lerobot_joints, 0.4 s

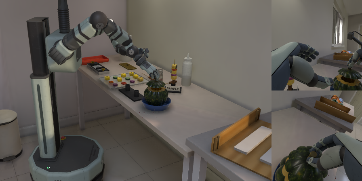R joints 135 12 33 103 50 11 56, 606 -177 182, 40 27 -88, 58 -81 1, 9, tips 13 28 104, 20 49 105, 6 50 105, -8 36 47. L joints 112 48 36 120 -43 17 -46, 516 50 238, 23 -90 -36, -85 0 -52, 62, tips 12 -2 104, 18 -77 105, 3 -76 105, -10 -77 102. Torso joints 596. Base. Camera 518 -1785 747, -2 93 -37, 100 2 1
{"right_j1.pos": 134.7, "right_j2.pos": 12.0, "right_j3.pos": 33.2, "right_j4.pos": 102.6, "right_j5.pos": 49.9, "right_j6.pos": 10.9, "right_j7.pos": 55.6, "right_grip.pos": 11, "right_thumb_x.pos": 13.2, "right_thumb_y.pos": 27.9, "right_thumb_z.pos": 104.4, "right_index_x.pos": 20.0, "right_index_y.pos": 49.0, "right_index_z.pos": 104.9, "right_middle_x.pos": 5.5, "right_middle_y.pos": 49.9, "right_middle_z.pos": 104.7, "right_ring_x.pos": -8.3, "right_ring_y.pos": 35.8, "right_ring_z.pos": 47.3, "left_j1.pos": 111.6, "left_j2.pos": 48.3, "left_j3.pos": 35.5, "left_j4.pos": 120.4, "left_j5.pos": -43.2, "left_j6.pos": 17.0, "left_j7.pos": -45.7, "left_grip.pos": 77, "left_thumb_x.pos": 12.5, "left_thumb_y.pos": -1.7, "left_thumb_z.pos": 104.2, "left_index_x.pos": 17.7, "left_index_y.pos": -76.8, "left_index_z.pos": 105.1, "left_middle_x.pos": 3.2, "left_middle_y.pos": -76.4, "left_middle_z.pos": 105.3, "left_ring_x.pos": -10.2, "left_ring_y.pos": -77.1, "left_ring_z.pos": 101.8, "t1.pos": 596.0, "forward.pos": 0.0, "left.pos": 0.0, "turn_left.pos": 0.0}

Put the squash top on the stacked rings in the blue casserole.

{"right_j1.pos": 130.3, "right_j2.pos": 9.9, "right_j3.pos": 32.7, "right_j4.pos": 100.7, "right_j5.pos": 49.2, "right_j6.pos": 13.4, "right_j7.pos": 57.2, "right_grip.pos": 0, "right_thumb_x.pos": 14.0, "right_thumb_y.pos": 38.9, "right_thumb_z.pos": 100.4, "right_index_x.pos": 19.1, "right_index_y.pos": 44.3, "right_index_z.pos": 103.3, "right_middle_x.pos": 4.9, "right_middle_y.pos": 44.2, "right_middle_z.pos": 102.2, "right_ring_x.pos": -8.2, "right_ring_y.pos": 35.6, "right_ring_z.pos": 47.5, "left_j1.pos": 111.6, "left_j2.pos": 48.4, "left_j3.pos": 35.5, "left_j4.pos": 120.5, "left_j5.pos": -43.2, "left_j6.pos": 17.0, "left_j7.pos": -45.8, "left_grip.pos": 78, "left_thumb_x.pos": 12.5, "left_thumb_y.pos": -1.8, "left_thumb_z.pos": 103.7, "left_index_x.pos": 18.1, "left_index_y.pos": -77.0, "left_index_z.pos": 104.8, "left_middle_x.pos": 3.3, "left_middle_y.pos": -76.7, "left_middle_z.pos": 104.7, "left_ring_x.pos": -10.1, "left_ring_y.pos": -77.1, "left_ring_z.pos": 101.8, "t1.pos": 596.1, "forward.pos": -0.1, "left.pos": -0.1, "turn_left.pos": 0.0}
